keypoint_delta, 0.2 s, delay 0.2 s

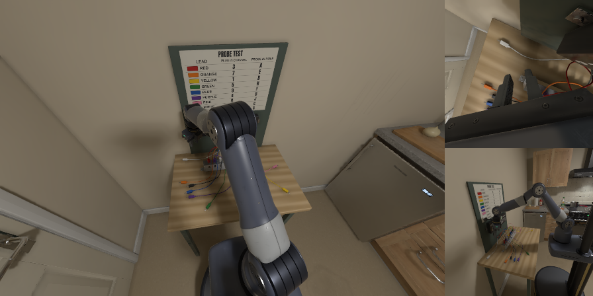R -157 556 598, -15 97 20, 67 -4 74, 24. Base. Head -8 45. Camera 1609, 0 71 71, 100 0 0

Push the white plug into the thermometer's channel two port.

R432570517501500472465498491 B500500500 E500500
